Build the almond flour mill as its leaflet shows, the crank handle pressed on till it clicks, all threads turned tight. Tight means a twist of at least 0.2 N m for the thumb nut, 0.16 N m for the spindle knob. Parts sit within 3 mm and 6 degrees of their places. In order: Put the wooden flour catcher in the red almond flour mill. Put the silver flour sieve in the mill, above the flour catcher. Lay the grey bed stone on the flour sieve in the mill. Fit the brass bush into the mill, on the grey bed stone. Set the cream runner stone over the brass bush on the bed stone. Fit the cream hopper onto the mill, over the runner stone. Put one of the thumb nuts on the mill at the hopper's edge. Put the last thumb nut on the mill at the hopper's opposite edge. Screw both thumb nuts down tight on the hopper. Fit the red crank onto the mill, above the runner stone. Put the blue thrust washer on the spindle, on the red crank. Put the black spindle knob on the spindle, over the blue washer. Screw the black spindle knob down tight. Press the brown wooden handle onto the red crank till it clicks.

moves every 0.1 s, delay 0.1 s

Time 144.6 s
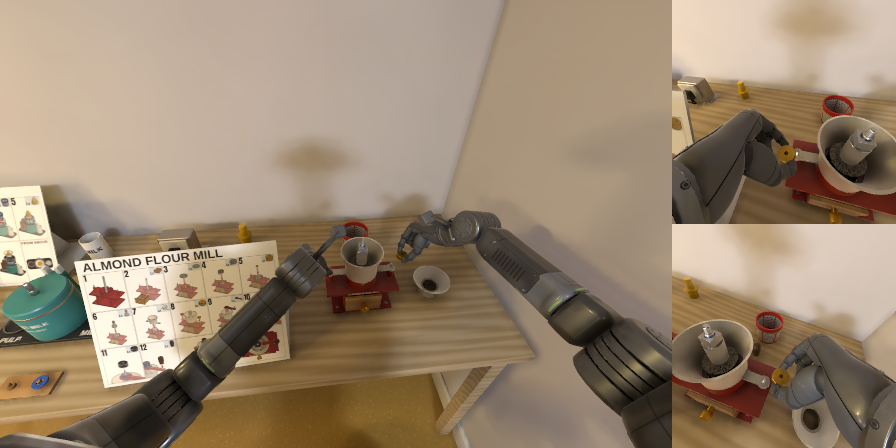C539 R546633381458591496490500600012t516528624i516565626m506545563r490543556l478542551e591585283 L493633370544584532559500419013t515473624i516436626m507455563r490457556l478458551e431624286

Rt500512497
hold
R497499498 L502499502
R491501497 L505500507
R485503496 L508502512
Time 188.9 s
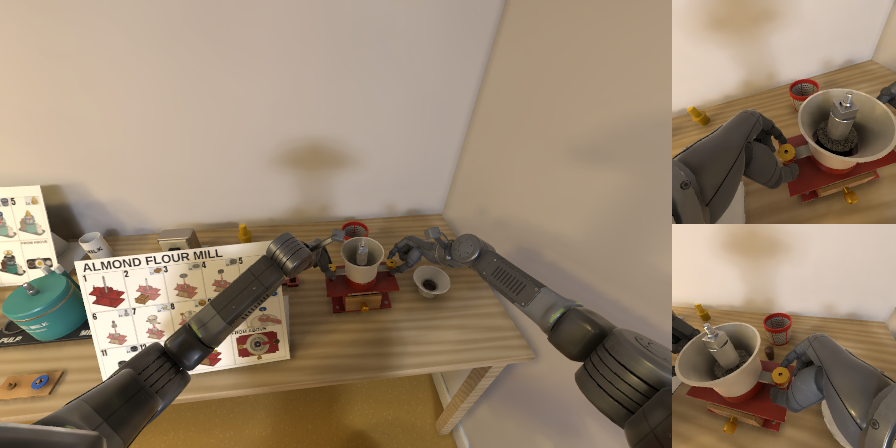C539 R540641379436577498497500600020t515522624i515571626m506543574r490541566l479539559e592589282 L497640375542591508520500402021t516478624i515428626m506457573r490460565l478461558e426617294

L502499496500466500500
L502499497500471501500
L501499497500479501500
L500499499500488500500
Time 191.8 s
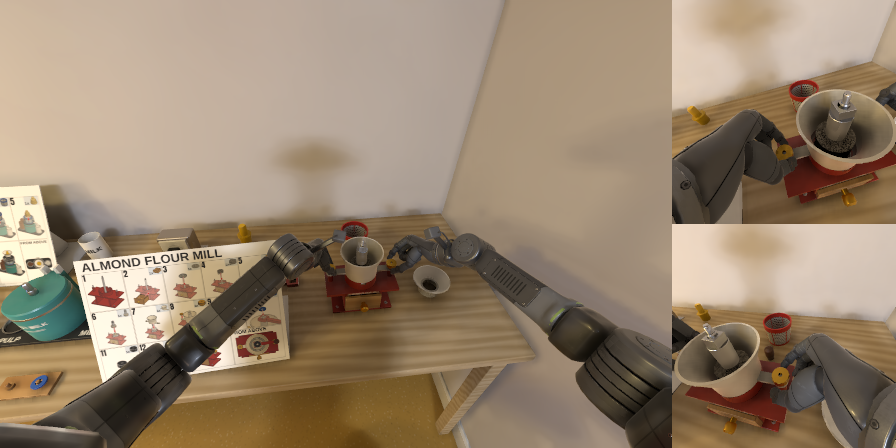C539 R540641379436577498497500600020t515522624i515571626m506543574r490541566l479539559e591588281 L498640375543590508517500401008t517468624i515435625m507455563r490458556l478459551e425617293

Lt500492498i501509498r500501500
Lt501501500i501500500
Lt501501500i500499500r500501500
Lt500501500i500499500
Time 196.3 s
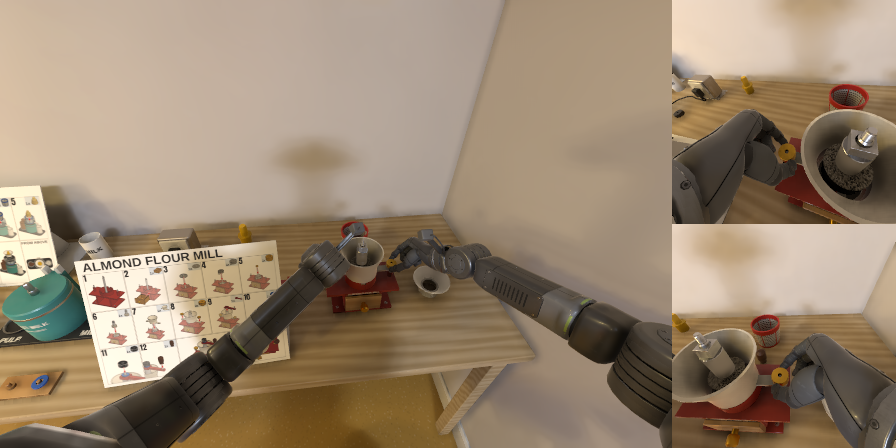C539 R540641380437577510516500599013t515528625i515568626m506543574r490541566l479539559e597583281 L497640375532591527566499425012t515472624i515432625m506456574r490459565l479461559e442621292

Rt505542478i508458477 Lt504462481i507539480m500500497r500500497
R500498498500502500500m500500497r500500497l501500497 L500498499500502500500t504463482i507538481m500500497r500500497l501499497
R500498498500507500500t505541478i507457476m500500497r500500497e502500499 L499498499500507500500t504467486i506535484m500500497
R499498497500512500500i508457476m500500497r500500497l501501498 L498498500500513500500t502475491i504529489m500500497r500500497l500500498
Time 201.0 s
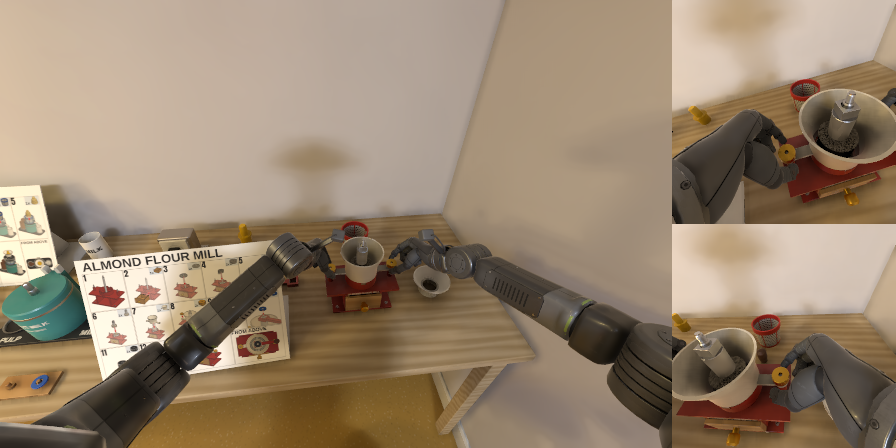C539 R540640379436577510515500599021t515522625i516571625m506544574r490540566l479539559e597584281 L497640376542590507517500401021t516478624i515428625m506457574r490460566l479461560e425617294

Rt500503500i500498500
Rt500506500i500493500
Rt500506500i500492500
R499499499500501500500t500506500i500499500
R499499498t500505499i500501499
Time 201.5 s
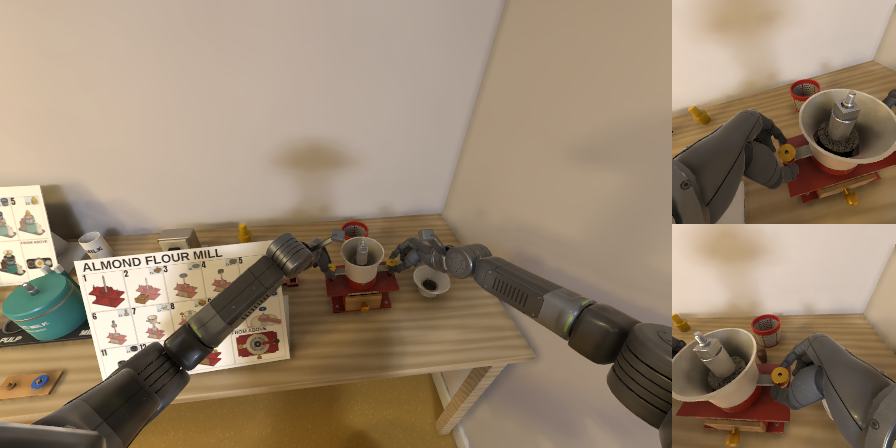C539 R540641379436577510515500599014t515527625i515568626m506544574r490540566l479539559e597584281 L497640375542590507517500401021t516478624i515428625m506457574r490460566l479461560e425617294

Rt500505498i500492498
R500498499500501500500t502521492i504473491m500500498r500500498l500500499
R500498499t504535484i507459481m500500497r500500497l500500497
R500498498500502500500t506541479i509455476m500500497r500500497l501500497
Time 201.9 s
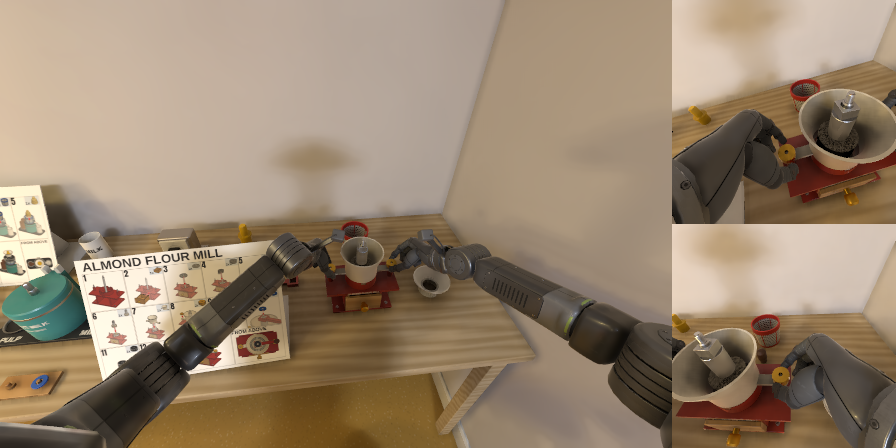C539 R540641379437577510516500599011t515530624i515567625m506544574r490540566l479539559e597583281 L497640375542590507517500401021t516478624i515428625m506457574r490460566l479461560e425617294

R500498497500506500500i508457476m500500497r500500497 L500498498
R499499496500511499500t505541479m500500497r500500497l501501498e503503496
R499499496500514500500m500500497r500500497l500500498
R499499496500518500500t506539480i509457477m500500497r500500497l500500498
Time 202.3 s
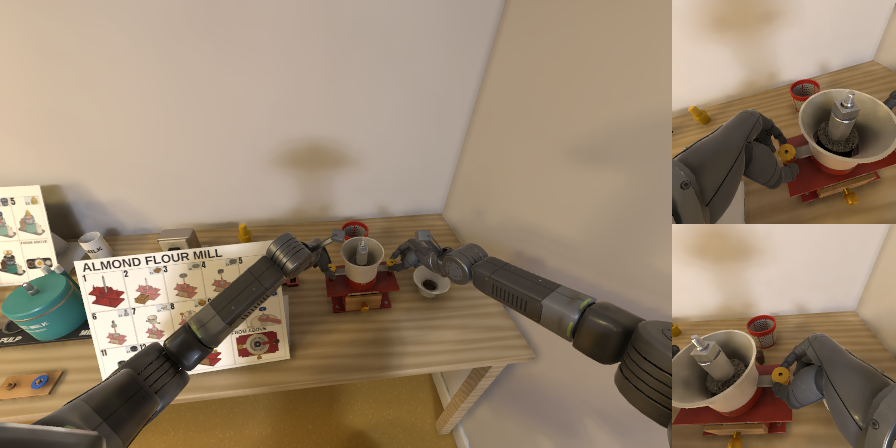C539 R540641379438577515524500597009t515531624i515567625m506544569r490540562l479539556e598583280 L497640375542590507517500401021t516478624i515428625m506457574r490460566l479461560e425617294

R500499496500522500500t507537481m500500497r500500497l500500498
R500499497500525500500
R501500497500526500500t510535482i508456477m500500497r500501498l500501498
R502499497501521500500
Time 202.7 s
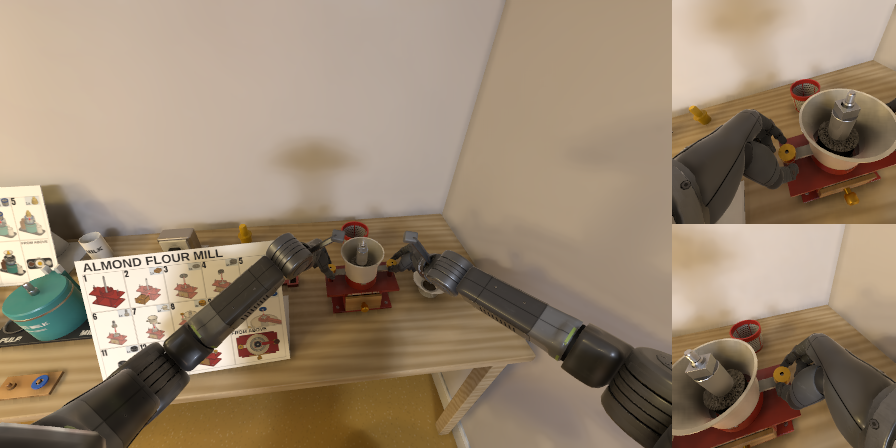C539 R539641379446577534553500585007t509534622i516568626m507544566r490540558l479540553e595595276 L497640375542590507517500401021t516478624i515428625m506457574r490460566l479461560e425617294

hold
R503500499500504500500t514534483m500501499r499501499l500501499
hold
hold
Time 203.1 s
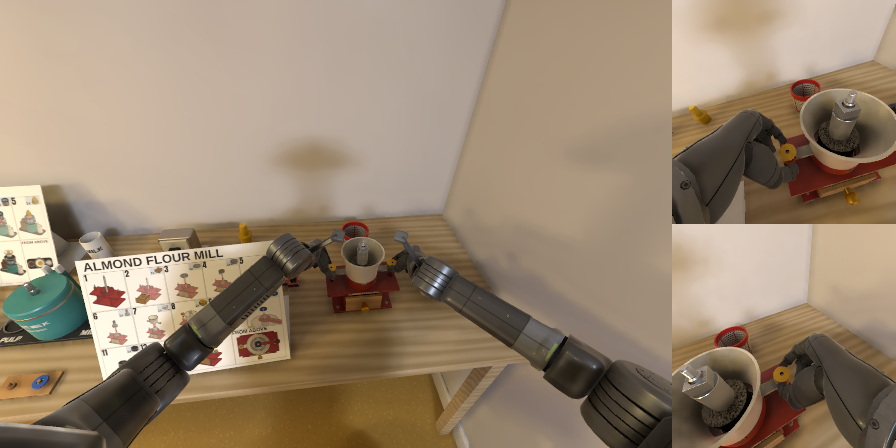C539 R539641379450577541564501577007t508535622i517568626m507545563r490541557l478541551e594597276 L497640375542590507517500401021t516478624i515428625m506457574r490460566l479461560e425617294

Rt511525490i503466486r500501500
Rt503508498i500490498r501500500
Rt500499500i499501500
Ri499502500r500499500
Rt500499500i500502500
Rt500499500i500502500
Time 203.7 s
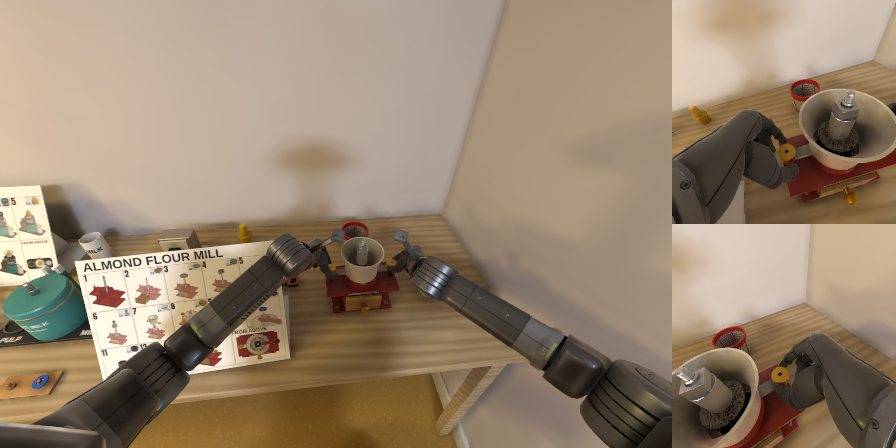C539 R540641379451577541565500576011t508531622i517570626m507545563r491541557l478541551e594597276 L497640376542590507517500401021t516478624i515428625m506457574r490460566l479461560e425617294

Rt501494500i499504499m500499502r500500502l500499501
Rt504491501i498501499m500499506l501497503
Rt506492501r500499506l501498505
R499498499t505496502m500500506r500499504
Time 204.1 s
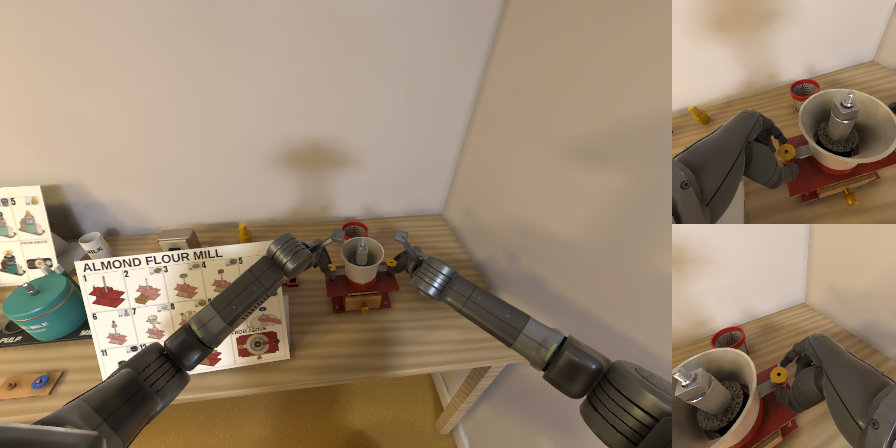C539 R540641379451577541565500576018t510526623i516573626m507544566r490541558l478540552e593597275 L497640375542590507517500401021t516478624i515428625m506457574r490460566l479461560e425617294

R499498499500498500500i499499500m500500506
R500498500500492500500r500500502l500500502
R502499500500486500500e511487502
R502499501500482500500r500500502l500500502
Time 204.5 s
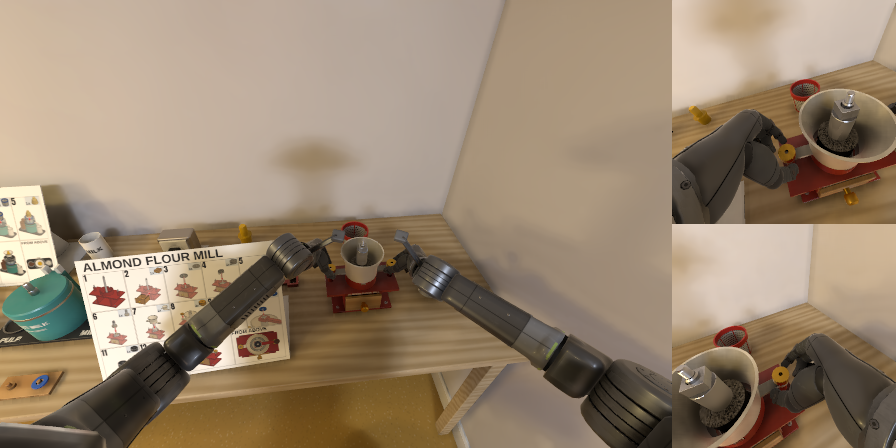C539 R540641379448577538559500581021t515522625i515572626m507544574r491540563l479539557e595595276 L497640375542590507517500401021t516478624i515428625m506457574r490460566l479461560e425617294

R502499501500481500500r500500502l500500502
R501499501500480500500
R502499500500480500500r500500502
R502498501501481500500e501480510
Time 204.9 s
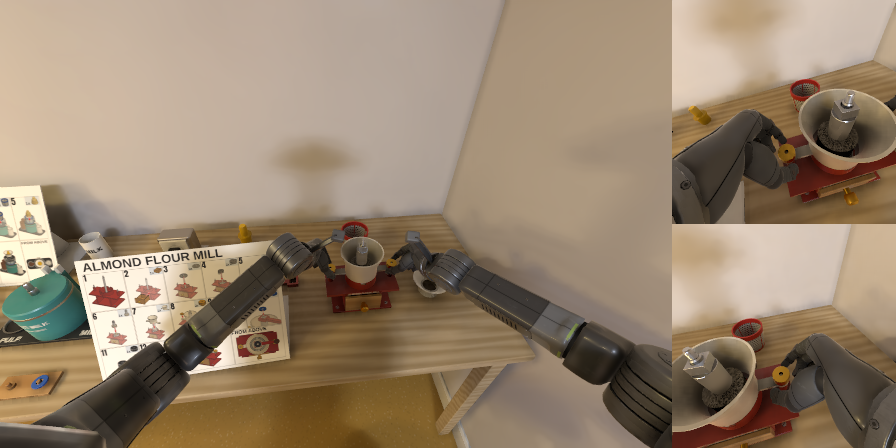C539 R540641379441577524539501592021t515522625i515572626m507544574r491540565l479539559e598589278 L497640375542590507517500401021t516478624i515428625m506457574r490460566l479461560e425617294

R502498501501482500500
R500498501500487500500
R499497500500493500500
R498498498
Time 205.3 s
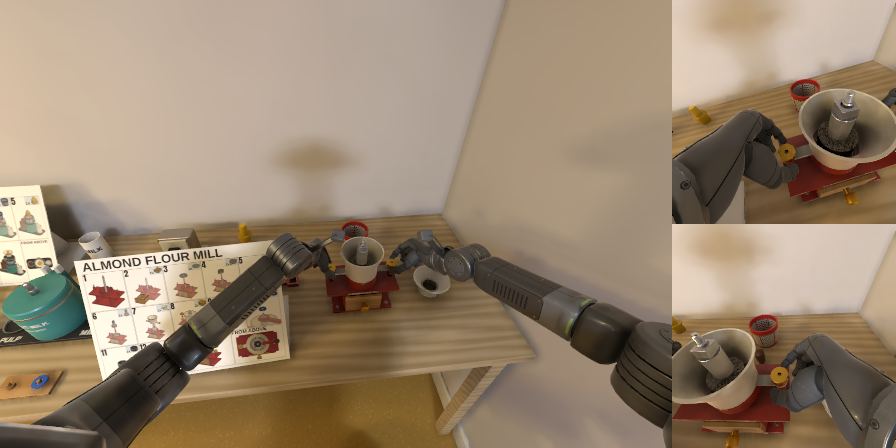C539 R540641380437577510515500599021t515522625i515572626m507544574r491540566l479539559e597583281 L497640375542590507517500401021t516478624i515428625m506457574r490460566l479461560e425617294

hold
hold
R502493498t500497500i500502500 L501493498t499504500i500497500
R506486498t500493500i500507500 L501486496
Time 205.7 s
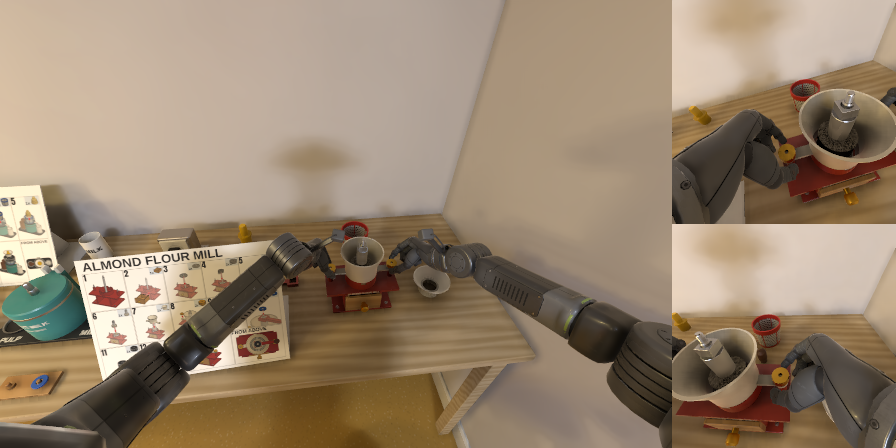C539 R540640379437577509514500599021t515522625i515572626m507544574r491540566l479539559e597583281 L497640375542590507517500401021t516478624i515428625m506457574r490460566l479461560e425617294

R513477497 L502478491
R519473496500499500500 L502474484500501500500
R522469492501491498500 L501471474500504500500
R522467487503482495500 L497471467500509500500
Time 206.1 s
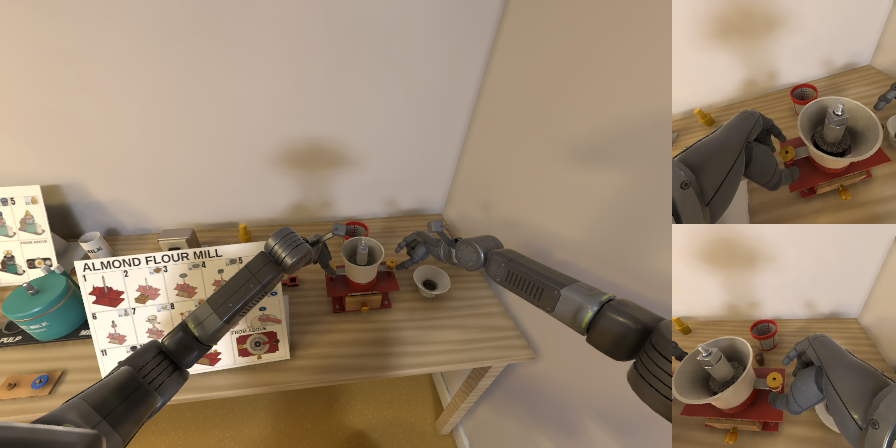C539 R546632378437577508513500599031t515515625i515579626m507544574r491540566l479539559e603579278 L498631371542590507516500401026t515482624i515425625m506457574r490460566l479461560e423616294

R519467482504471492500 L490473458500520500500e465488493
R515468479505462489500 L483476451499530501500
R512470478506458488500 L479485445499536501500
R511471477506457488500 L479495444499538500500
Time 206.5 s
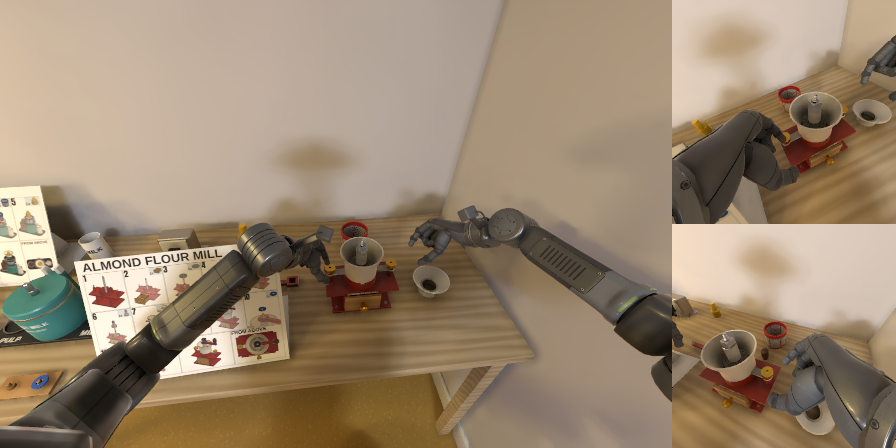C539 R553621372445583491478496597031t515515625i515579626m507544574r491540566l479539559e605577278 L494623356542591497492500400026t515482624i515425625m506457574r490460566l479461560e411612292

R511471476507457489500e486476517 L481507446499536499500
R512470476508457490500 L484514453500531499500
R513470475509457492500 L489514466500523499500
R513471474510458493500 L494509478500515500500
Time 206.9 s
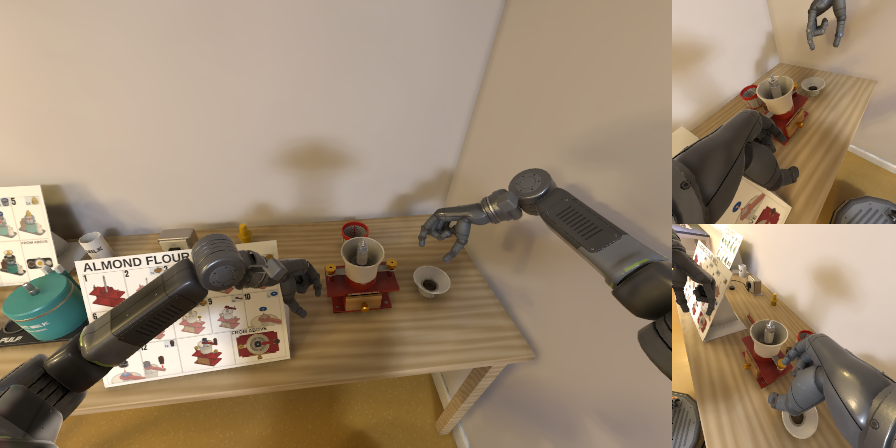C539 R559610362470592475426495568031t515515625i515579626m507544574r491540566l479539559e601569283 L486624335535591478447500415026t515482624i515425625m506457574r490460566l479461560e394604283

R514472473511457495500 L497503490499507500500
R515472473512458496500
R515472473513458498500 L500499499
R515471472513458499500e504481499
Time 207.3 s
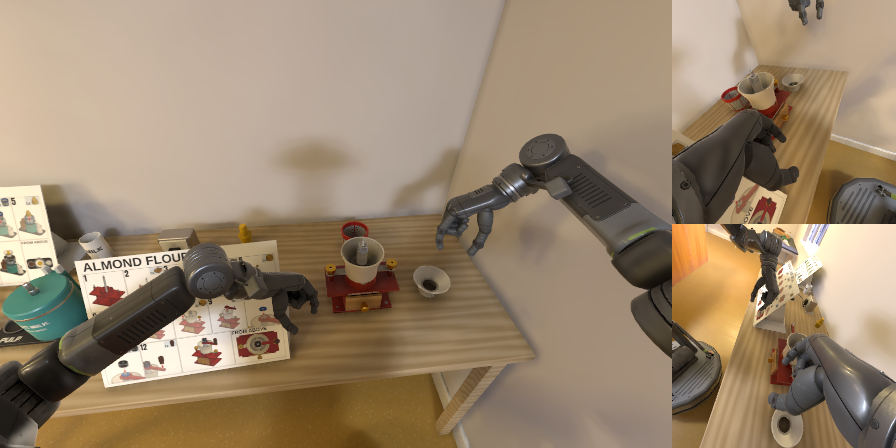C539 R565598352491597478401494514031t515515625i515579626m507544574r491540566l479539559e598561286 L484627329532591473436500423026t515482624i515425625m506457574r490460566l479461560e390602280

R515473473512459500500e505483497
R515474475512461500500e508481495
R511481480509470500500e508483495
R508486486506480499500e507484495 L501499499
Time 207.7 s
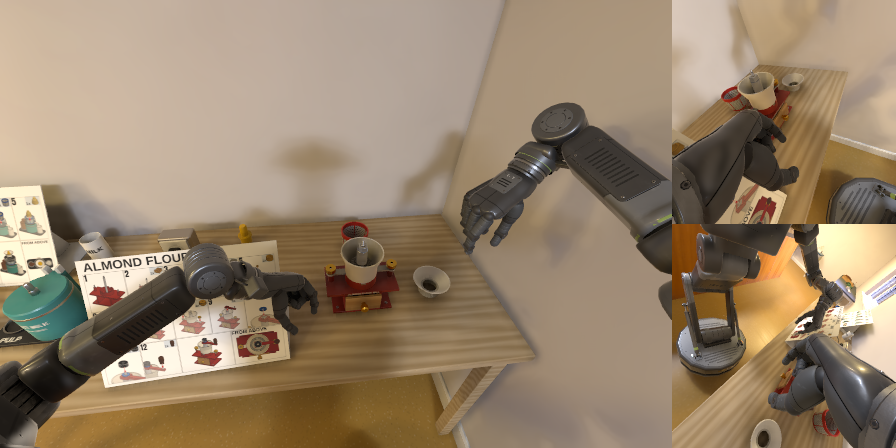C539 R571588342499600494409497458031t515515625i515579626m507544574r491540566l479539559e601555285 L484627329532591473436500423026t515482624i515425625m506457574r490460566l479461560e390602280

R504493492502490499500e502492498
R502498497e499496501
hold
hold
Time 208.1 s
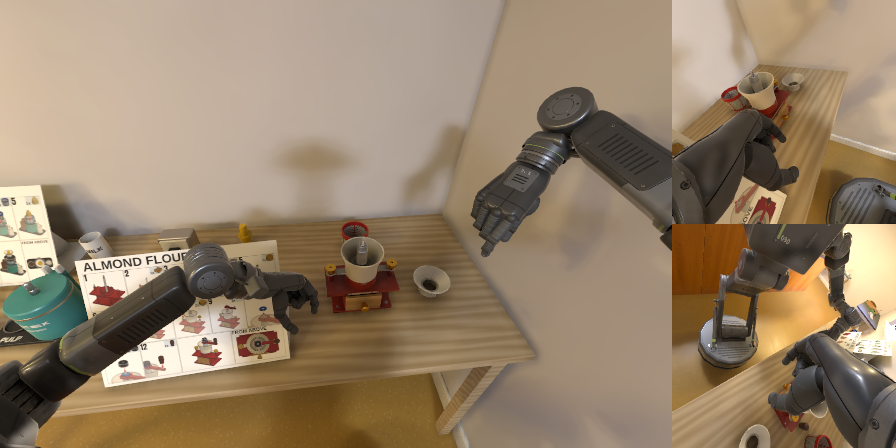C539 R573584339500600500419500441031t515515625i515579626m507544574r491540566l479539559e602550284 L484627329532591473436500423026t515482624i515425625m506457574r490460566l479461560e390602280

hold
hold
hold
R501499499
R502499499 L501499498
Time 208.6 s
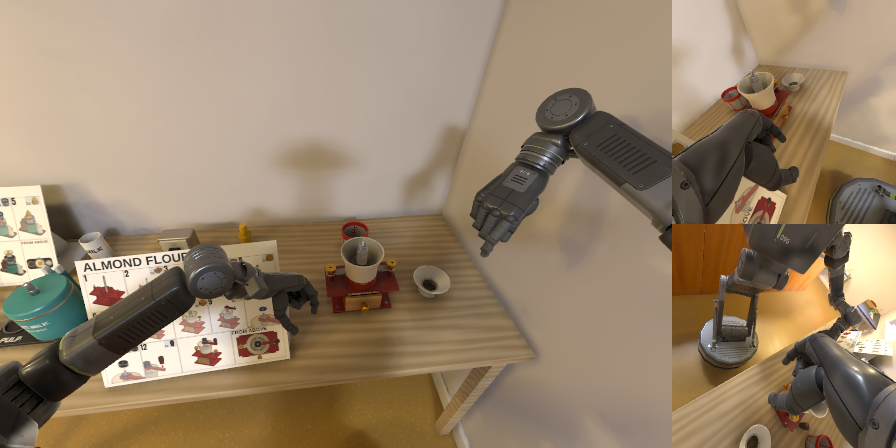C539 R573584339500600499419500442031t515515625i515579626m507544574r491540566l479539559e602550284 L484627329532591473436500423026t515482624i515425625m506457574r490460566l479461560e390602280

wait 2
L500499499
hold
Rt500499500i500501500m500500501
Rt500493501i502508501m499501512
Rt500484501i505515501m498509532
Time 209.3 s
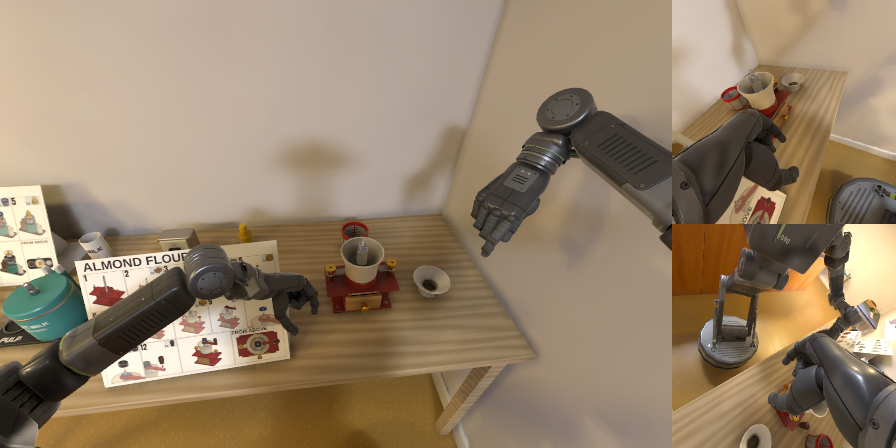C539 R573584339501600499419500442032t515514625i515580626m507544575r491540566l479539559e602550284 L484627329532591473436500423026t515482624i515425625m506457574r490460566l479461560e390602280

Rt501478499i506521499m499538546
Rt501481497i506518498m501559536
Ri504511498m502545516
Rm501527502
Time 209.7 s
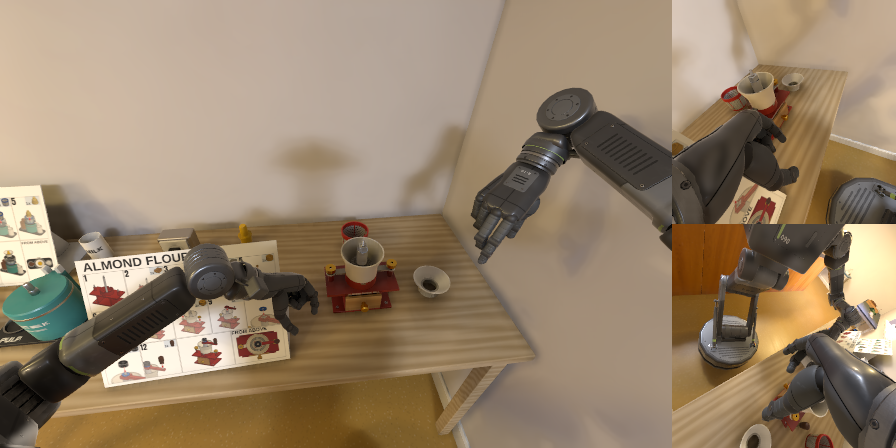C539 R573584339501600499419500442083t515493624i521602625m505579624r491540566l479539559e602550284 L484627329532591473436500423026t515482624i515425625m506457574r490460566l479461560e390602280

Ri501501500m500510499
hold
hold
Rt500504501i500498501m500499500
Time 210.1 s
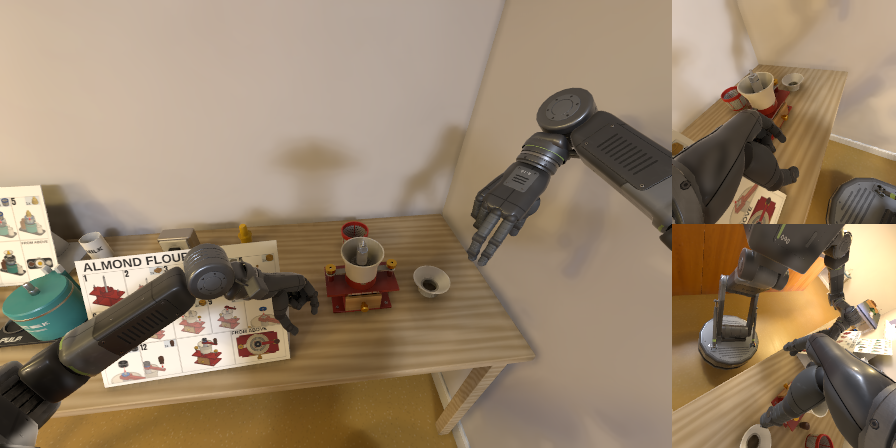C539 R573584339501600499419500442096t515488623i523605625m506606625r491540566l479539559e602550284 L484627329532591473436500423026t515482624i515425625m506457574r490460566l479461560e390602280

Rt500512502i500493501m500493500
Rt500517501i500488500m500488500
Ri500489500m500488500
Rt499511500i500490500m500488500
Rt499507500i500488500m500488500
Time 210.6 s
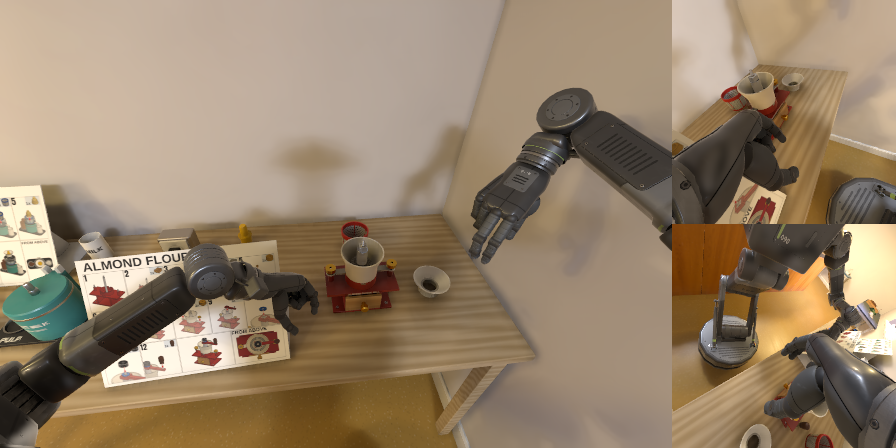C539 R573584339501600499419500442075t516504624i523592625m506595625r491540566l479539559e602550284 L484627329532591473436500423026t515482624i515425625m506457574r490460566l479461560e390602280

Rt500508500i500489500m500488500
Rt501510500i500499500m500498500r500501499
Rt500499500i501500500m501500500r499500500
Rt500499500i500499500m500499500
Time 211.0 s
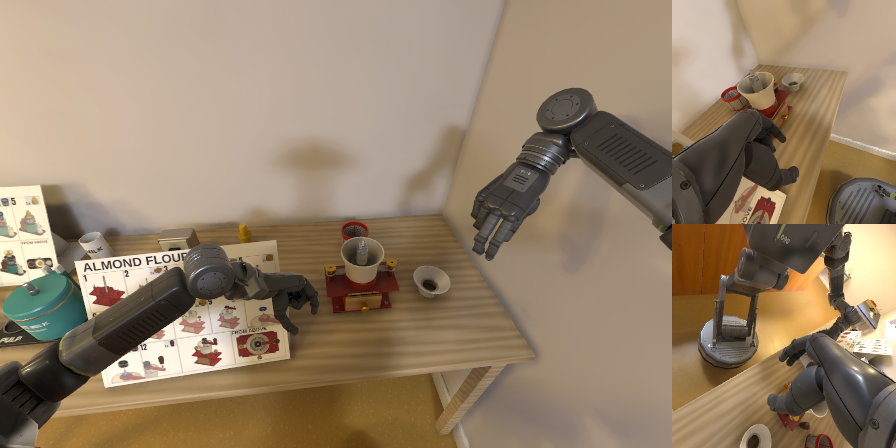C539 R573584339501600499419500442052t515516624i523582626m506583625r490540566l479539559e602550284 L484627329532591473436500423026t515482624i515425625m506457574r490460566l479461560e390602280

Rt501515498i499489499m500490499r500500499l500500499
Rt500502500i500498500m500497500r500501500l500500501
Ri501500500m500499500
Ri501503500r500500501
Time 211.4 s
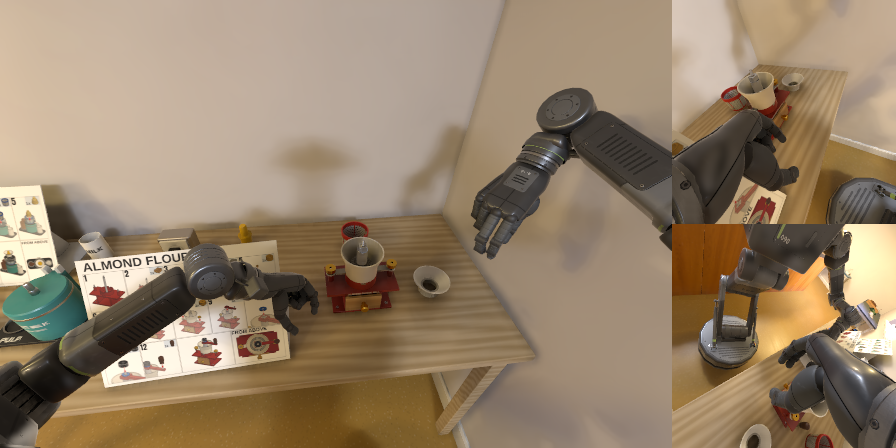C539 R573584339501600499419500442039t516522624i523576625m506577625r490540565l478539559e602550284 L484627329532591473436500423026t515482624i515425625m506457574r490460566l479461560e390602280

hold
hold
B500500502
B501503510
B502506524
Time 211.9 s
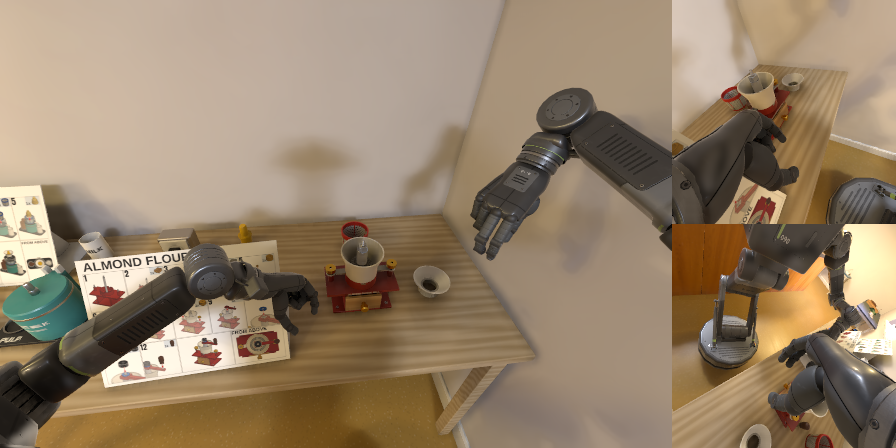C539 R573584339501600499419500442049t515515625i524579625m506579625r490540566l478539560e602550284 L484627329532591473436500423026t515482624i515425625m506457574r490460566l479461560e390602280

B503511539
B503514553
B503517564
R497498499 B504519572
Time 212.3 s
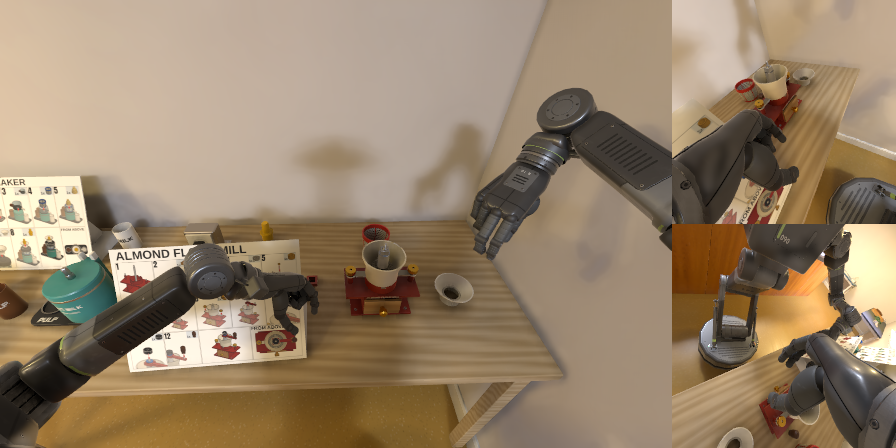C539 R573584339500600499419500442049t515515625i524579625m506579625r490540566l478539560e601550284 L484627329532591473436499423026t515482624i515425625m506457574r490460566l479461560e389602280

B504520575
B504520576
B504519574
B504518567
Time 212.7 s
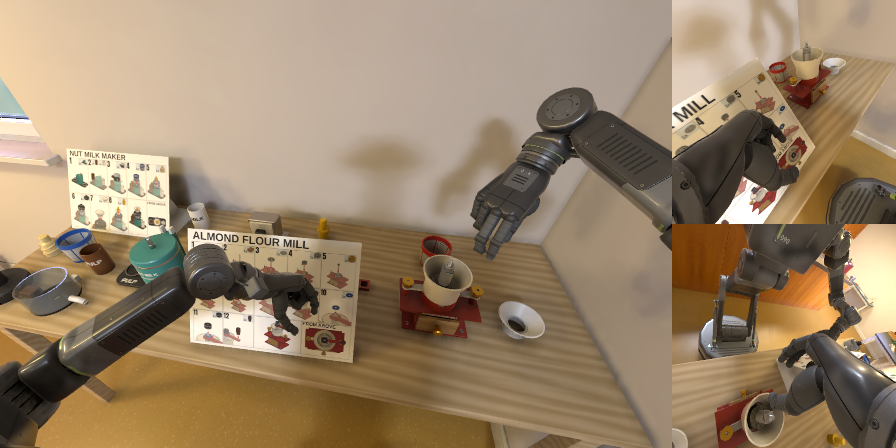C539 R573584339500600499419500442049t515515625i524579625m506579625r490540566l478539560e602550283 L484627329532591473436499423026t515482624i515425625m506457574r490460566l479461560e390602280

B504515558
B503512546
B502508531
R503499497501500501500 B501504516
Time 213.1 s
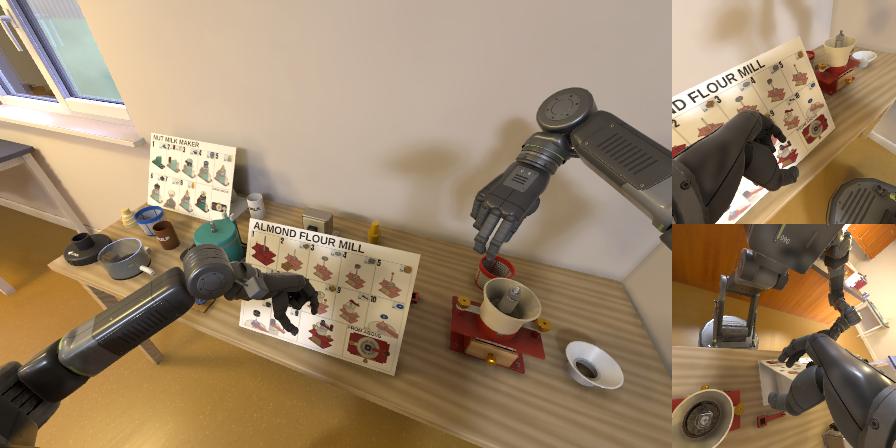C539 R573584339501600499419500442049t515515625i524579625m506579625r490540566l478539560e603550283 L484627329533590473436500423026t515482624i515425625m506457574r490460566l479461560e391602280

B501502510
B503503516
R500500500 B506506531
B508509546
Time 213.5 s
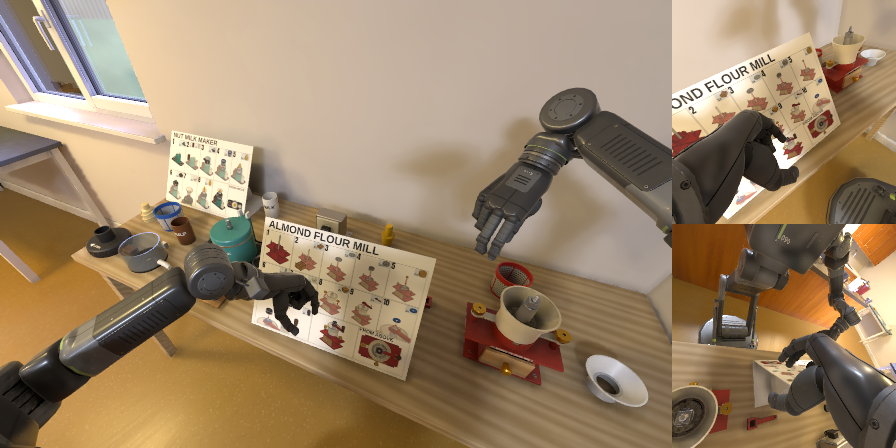C539 R573584339500600500419500442049t515515625i524579625m506579625r490540566l478539560e603550284 L484626329532591473436500423026t515482624i515425625m506457574r490460566l479461560e390602281

B511511558
B512513568
B514515574
B514516576
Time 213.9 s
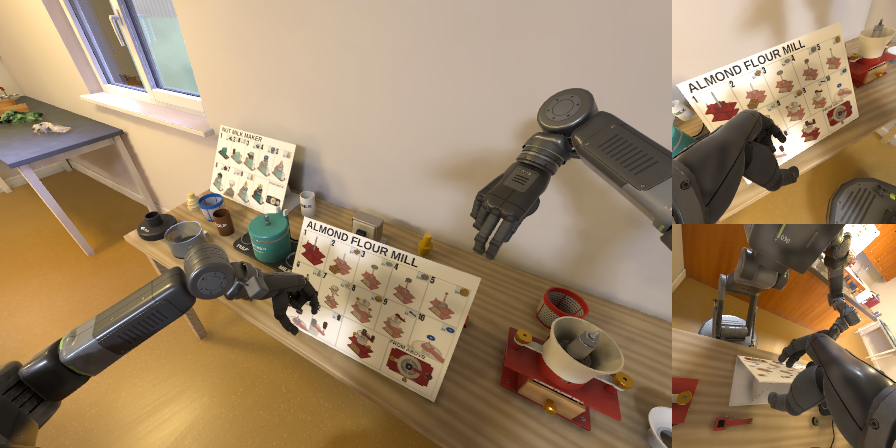C539 R573584339500600500419500442049t515515625i524579625m506579625r490540566l478539560e602550284 L484627329532591473436499423026t515482624i515425625m506457574r490460566l479461560e390602280

B514515576
B512514572
B511512564
B510510554
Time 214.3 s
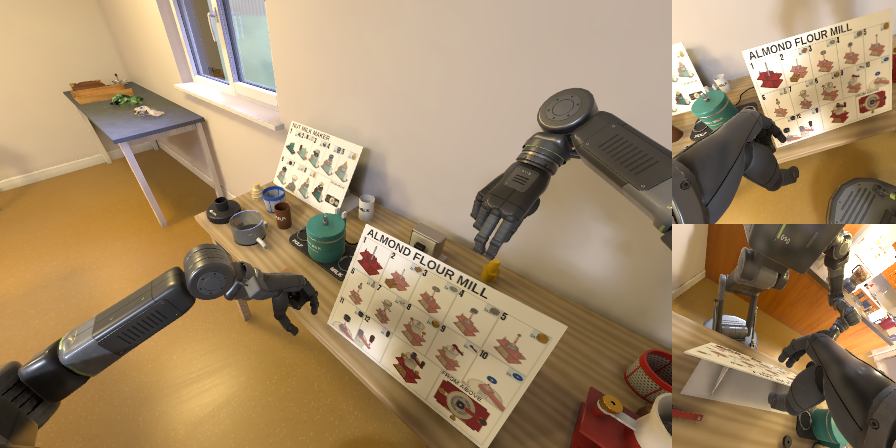C539 R573584339500600500419500442049t515515625i524579625m506579625r490540566l478539560e601550286 L484627328532591473436499423026t515482624i515425625m506457574r490460566l479461560e388602278

B507508542
R502499498 B505505527
hold
hold
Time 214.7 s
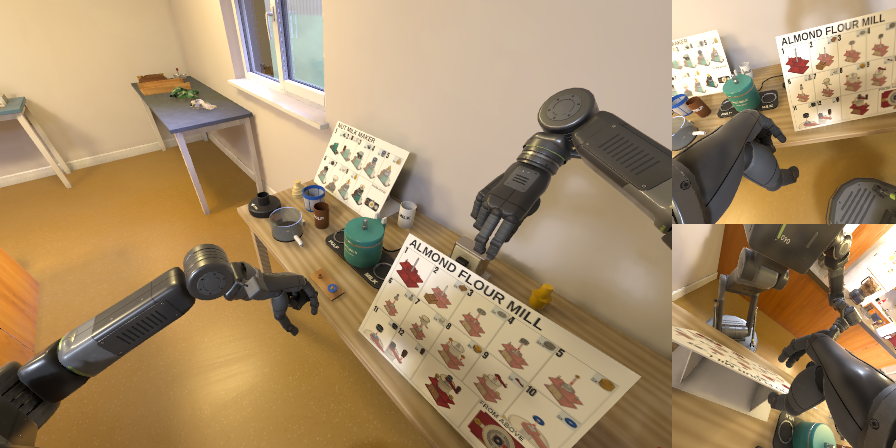C539 R573584339500600500419500442049t515515625i524579625m506579625r490540566l478539560e603550283 L484627328533591473436500423026t515482624i515425625m506457574r490460566l479461560e390602279

hold
hold
hold
hold
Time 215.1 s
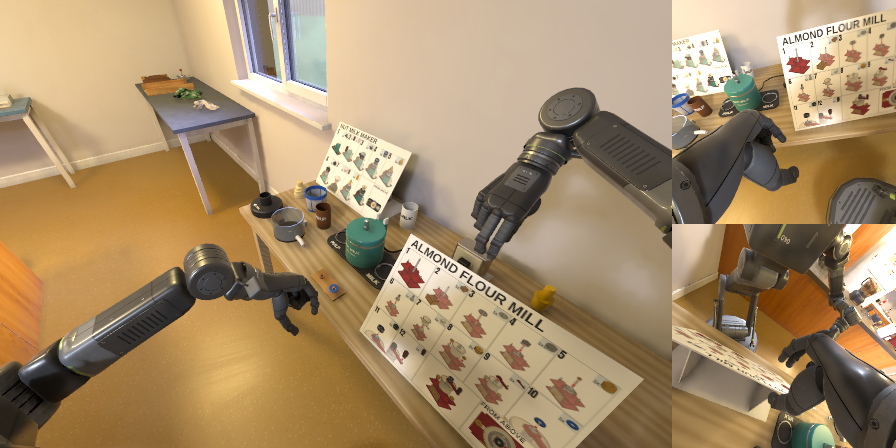C539 R573584339500600500419500442049t515515625i524579625m506579625r490540566l478539560e602550284 L484627329532591473436500423026t515482624i515425625m506457574r490460566l479461560e390602280

hold
hold
hold
R509499498
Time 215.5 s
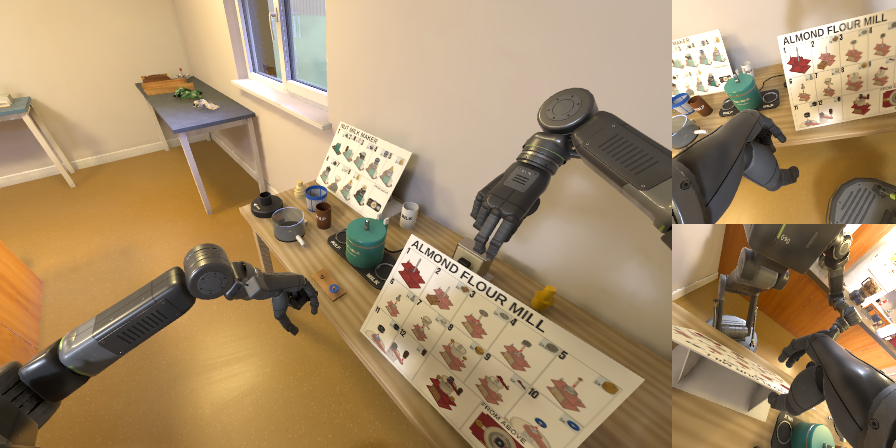C539 R573584339500600500419500442049t515515625i524579625m506579625r490540566l478539560e603550283 L484627329532591473436500423026t515482624i515425625m506457574r490460566l479461560e390602280

R520499497e505495497
R539499495e509487492 Le500499501
R553499494e509477491
R553501493e507477492
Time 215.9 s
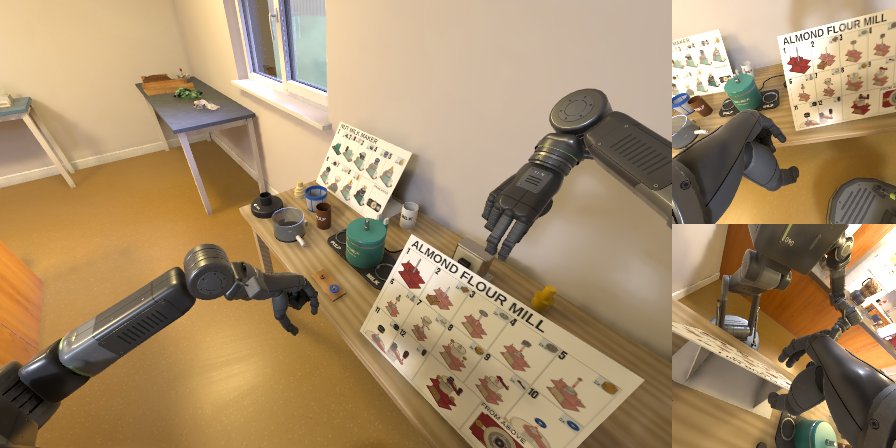C539 R580584338500600500419500442049t515515625i524579625m506579625r490540566l478539560e605548282 L484627329532591473436500423026t515482624i515425625m506457574r490460566l479461560e390602280

R542501494e501480497
R535503494500499500500e497485499
R534503494e493486503
R540515488e503498496
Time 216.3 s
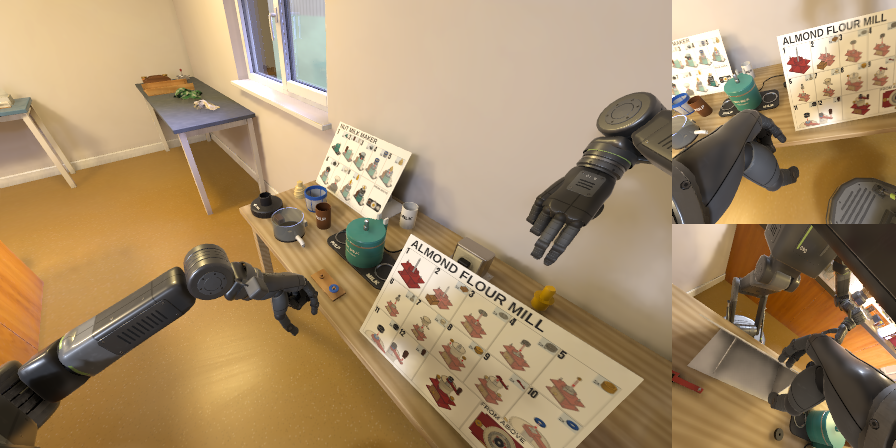C539 R599585336499600500419499442049t515515625i524579625m506579625r490540566l478539560e606540280 L484627329532591473436499423026t515482624i515425625m506457574r490460566l479461560e390602280

R545530480e516509487
R541548471
R530555468
R522560467500499499500
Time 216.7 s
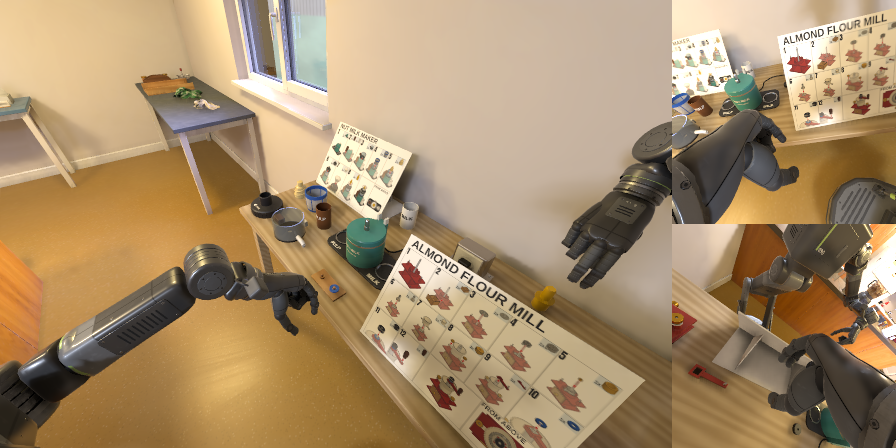C539 R615596329499600500419500441049t515515625i524579625m506579625r490540566l478539560e611542275 L484627329532591473436500423026t515482624i515425625m506457574r490460566l479461560e390602280

R518559468
R517560467
R517560468
R517561467
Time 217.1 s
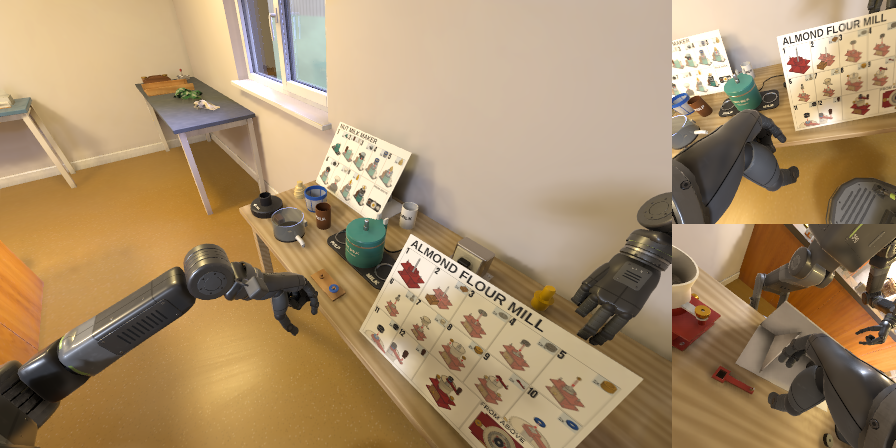C539 R623621316500600500420500441049t515515625i524579625m506579625r490540566l478539560e621552265 L484627329532591473436500423026t515482624i515425625m506457574r490460566l479461560e390602280

R517560468e508527486
R515552472e504524490
R511543479501499500500e501523493
R506532487e499521497
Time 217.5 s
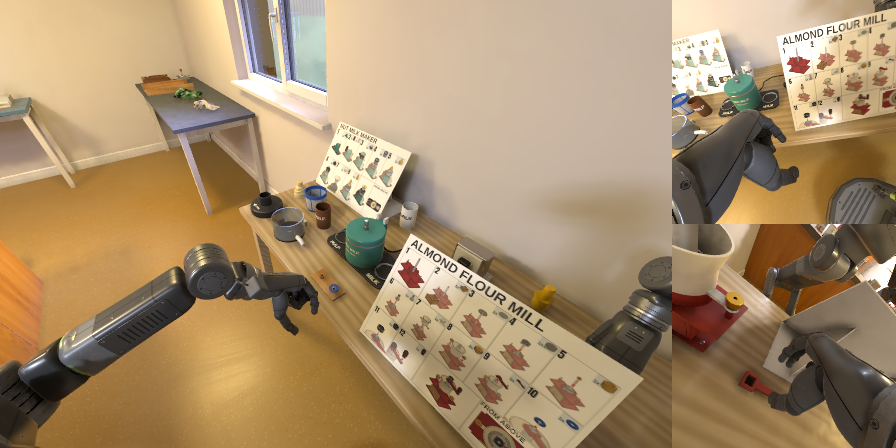C539 R630645304500600500420500441049t515515625i524579625m506579625r490540566l478539560e625563259 L484627329532591473436500423026t515482624i515425625m506457574r490460566l479461560e389602281

R502524494
R500512499500500500500
hold
hold
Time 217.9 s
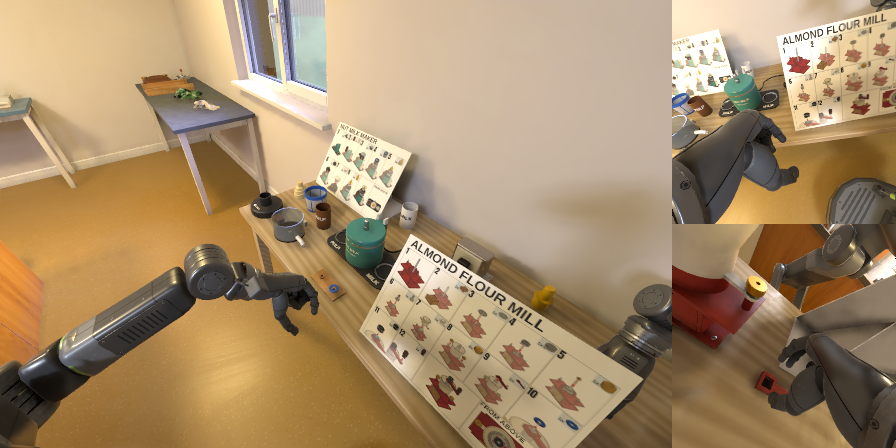C539 R632656301500600500420500440049t515515625i524579625m506579625r490540566l478539560e624570259 L484627329532591473436499423026t515482624i515425625m506457574r490460566l479461560e390602281

hold
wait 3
R498499500
hold
hold
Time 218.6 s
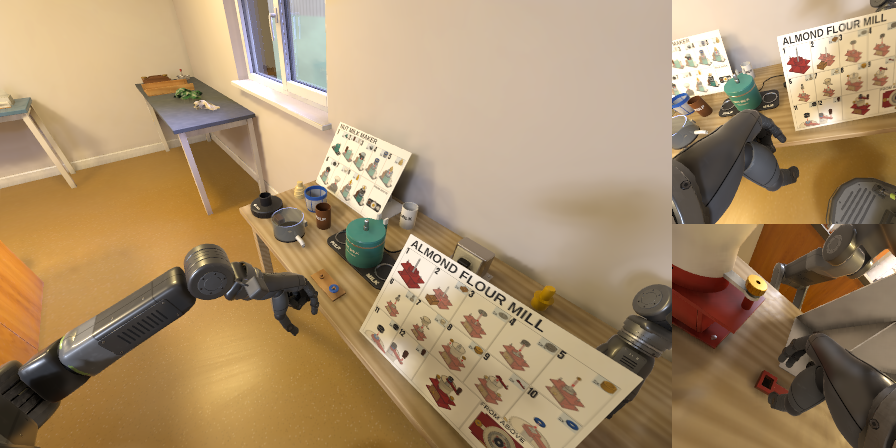C539 R631656301500600500420500440049t515515625i524579625m506579625r490540566l478539560e624570259 L484627329532591473436500423026t515482624i515425625m506457574r490460566l479461560e390602281

hold
R500507500
R500516500
R500521499
R500521499500501500500
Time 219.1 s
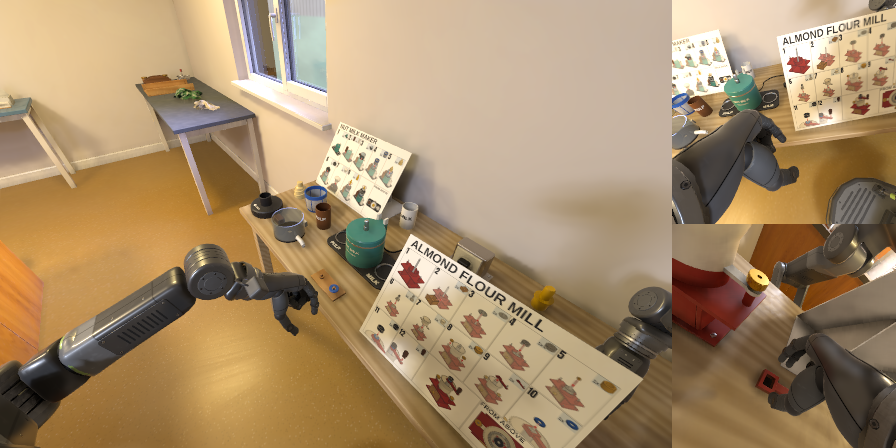C539 R631661301500600500420500440049t515515625i524579625m506579625r490540566l478539560e621574261 L484627329532591473436500423026t515482624i515425625m506457574r490460566l479461560e390602281

R500519499
R499515500
hold
R499502499
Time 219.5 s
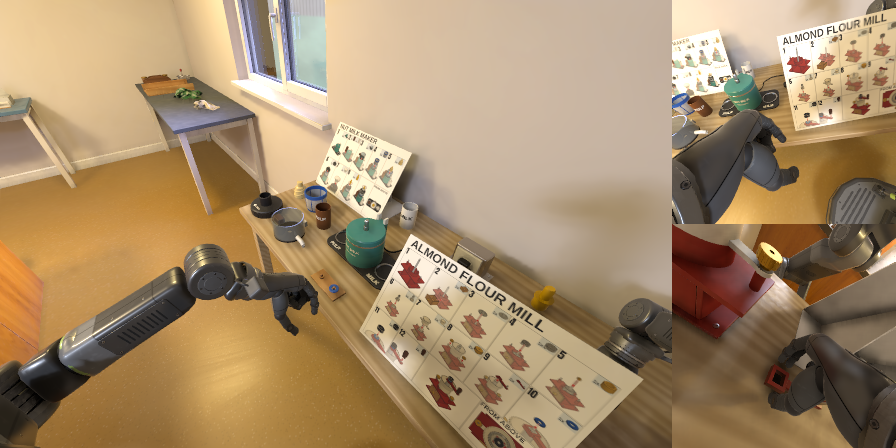C539 R631667301499600500420500441049t515515625i524579625m506579625r490540566l478539560e618579263 L484627329532591473436500423026t515482624i515425625m506457574r490460566l479461560e390602280

hold
R500499499
hold
Rt500506500i500495500m500495500
hold
